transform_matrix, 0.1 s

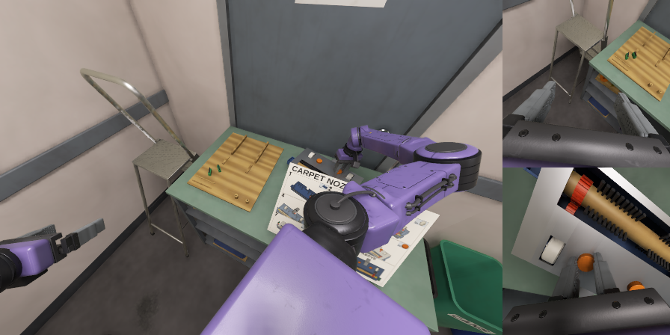R 125 -748 77, 0 0 -100, 77 64 0, 26. L 502 101 327, 57 -48 -67, -65 -76 0, 94. Base. Head -49 49. Camera 101 -57 708, 43 -49 -75, -75 -66 0
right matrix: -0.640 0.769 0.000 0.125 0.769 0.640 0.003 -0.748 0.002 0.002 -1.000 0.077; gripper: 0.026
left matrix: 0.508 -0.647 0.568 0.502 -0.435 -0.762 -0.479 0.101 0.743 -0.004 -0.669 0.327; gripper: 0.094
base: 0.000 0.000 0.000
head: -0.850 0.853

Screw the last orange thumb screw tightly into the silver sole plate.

right matrix: -0.637 0.771 0.000 0.126 0.771 0.637 0.003 -0.749 0.002 0.002 -1.000 0.075; gripper: 0.000
left matrix: 0.509 -0.647 0.568 0.503 -0.436 -0.762 -0.478 0.100 0.742 -0.004 -0.670 0.327
